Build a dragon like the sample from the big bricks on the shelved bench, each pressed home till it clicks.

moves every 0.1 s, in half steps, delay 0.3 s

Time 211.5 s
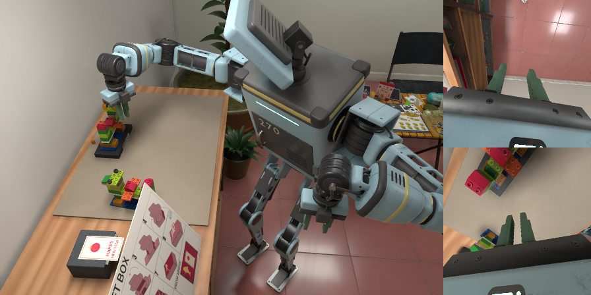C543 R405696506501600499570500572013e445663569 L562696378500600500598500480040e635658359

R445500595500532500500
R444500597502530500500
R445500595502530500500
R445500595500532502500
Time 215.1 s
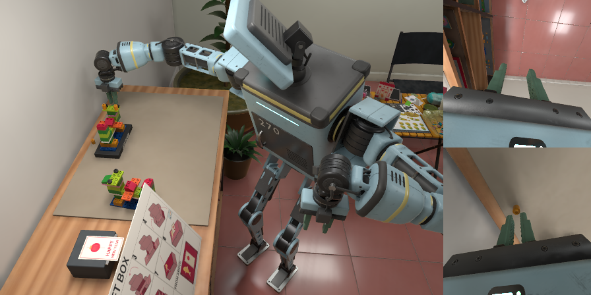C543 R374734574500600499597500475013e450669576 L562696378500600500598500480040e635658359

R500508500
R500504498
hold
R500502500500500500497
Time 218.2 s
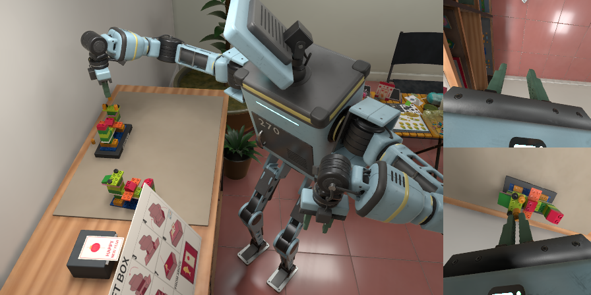C543 R389690522499600500537501407008e444663568 L562696378500600500598500480040e635658359

R530494395500534500500e477494442
R530492395498534500500e477488434
R530492395498536500500e481484435
R530490397498536500500e484472435
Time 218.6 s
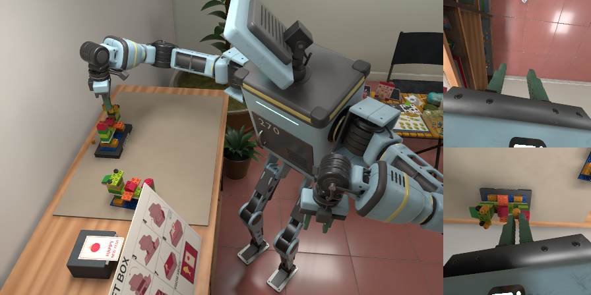C543 R395688502499600500515501401008e440663559 L562696378500600500598500480040e635657359

R530494397500534500500e487470430
R530490397500534500500e492470426
R530492395500534500500e493478414
R530496397500534500500e498486413
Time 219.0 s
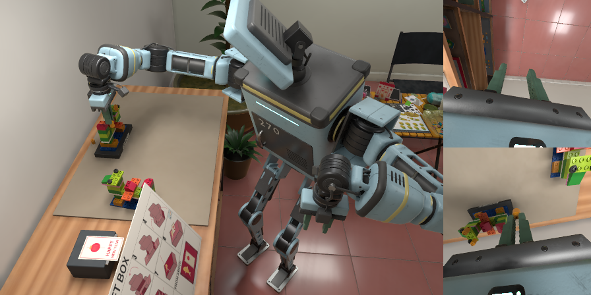C543 R401687479499600500489500401008e436659545 L562696378500600500598500480040e635658359

R530512397498534500500
R527528407498534500500
R520554430500534500500
R512572455500534502500
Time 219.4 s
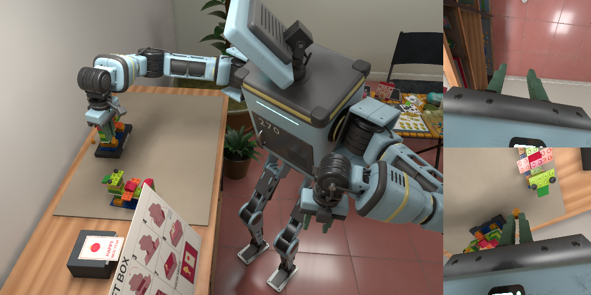C543 R408685456500600501464501407008e434654526 L562696378500600500598500480040e635657359

R507568479500530500500
R503548494498524500500
R502524500498514500500
hold
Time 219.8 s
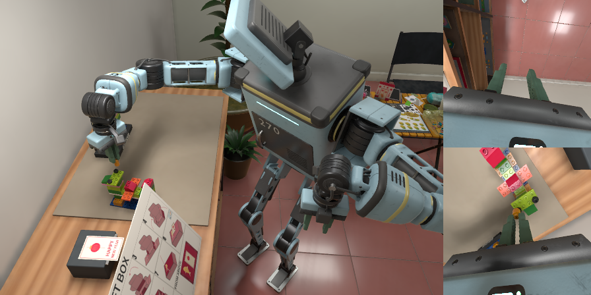C543 R412699442500600501439501420008e435660513 L562696378500600500598500480040e635657359

R500500500
hold
R500502502
R499504508500500502500
R500510512
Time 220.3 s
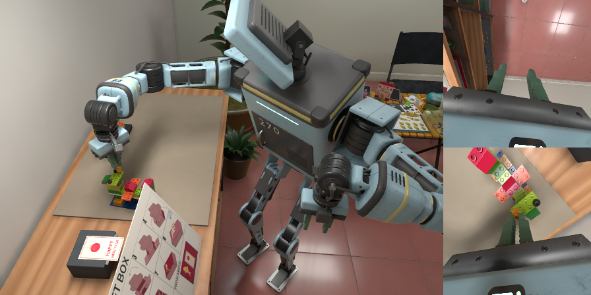C543 R412702442500600500435500424008e435662514 L562696378500600500598500480040e635657359

R503512510e498498514
R501512504
R500508500
R500508500
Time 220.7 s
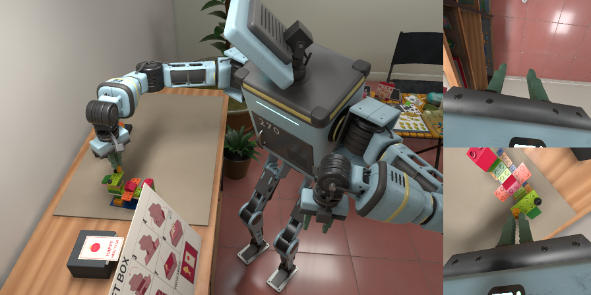C543 R412703444499600500435499424008e435662516 L562696378500600500598500480040e635657359

R500506500
R500506500
hold
hold
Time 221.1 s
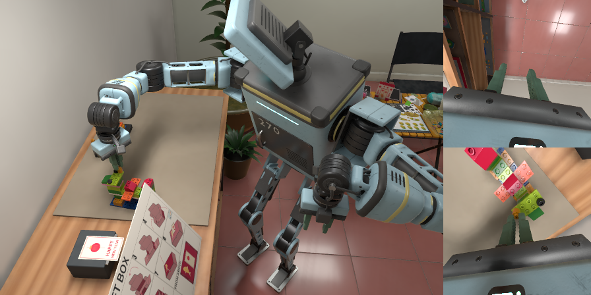C543 R412705444499600500435499424008e434662517 L562696378500600500598500480040e635657359

hold
R500506500
R500508500
R500508500
hold
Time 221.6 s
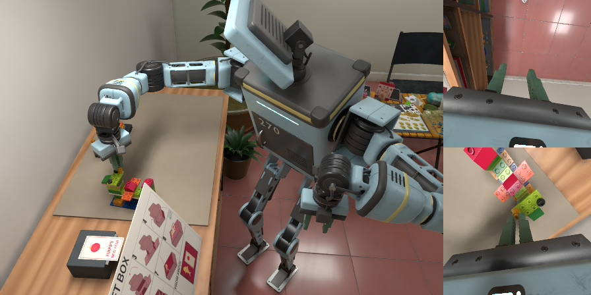C543 R412706444499600500435499424008e434662517 L562696378500600500598500480040e635657359

R500502500
R500500500
R500498500
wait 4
R500498500
hold
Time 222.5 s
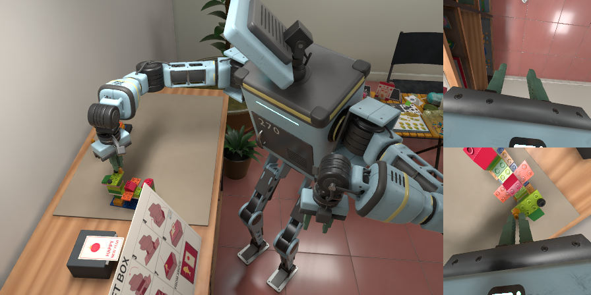C543 R412706444499600500435500424008e434663517 L562696378500600500598500480040e635657359

R500498500
hold
hold
R500498500
R500498500500500500509
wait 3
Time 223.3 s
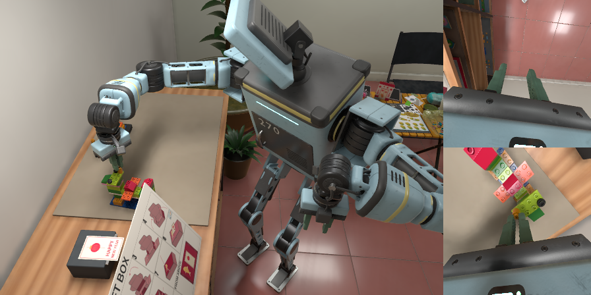C543 R412706444499600500435499424012e434662517 L562696378500600500598500480040e635657359

R498498502
R493480509
R485464522500498500496
R463468548500490500500
R444482571500482500500
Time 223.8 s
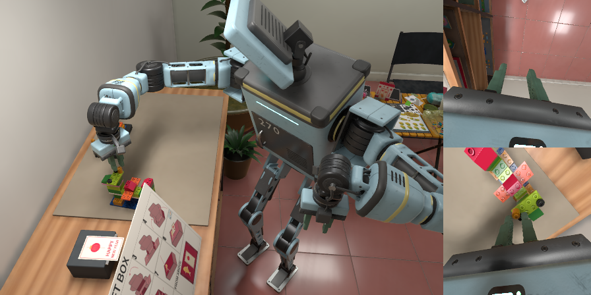C543 R412705445499600500435500424017e434662517 L562696378500600500598500480040e635657359

R434490584500478500500
R434494586500478500500e500494557
R432496586500478500500e502492549
R432494586500478500500
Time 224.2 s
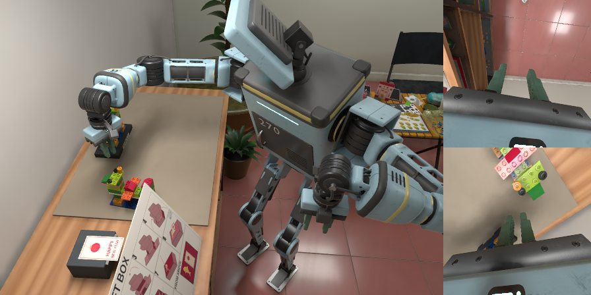C543 R403699456499600500442499419013e434660523 L562696378500600500598500480040e635657359

R434494586500478500500
R434498588502478500500
R432496588502478500500
R432496584500476500500
